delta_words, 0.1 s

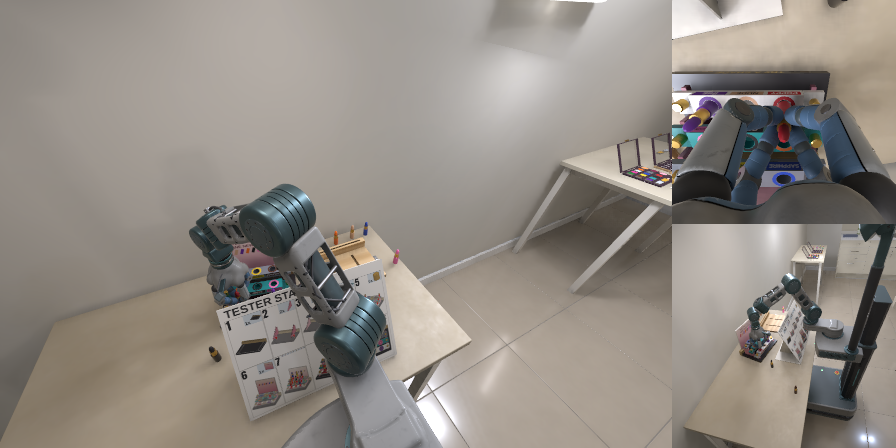R -307 658 453, 0 100 0, -84 0 55, 10, tips 0 -14 157, 14 0 157, 0 15 157, -15 0 157. Base. Camera 758, 0 63 78, 100 0 0

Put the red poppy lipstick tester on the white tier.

R down 5 close 10t500510495i484500491m499483491r517500490
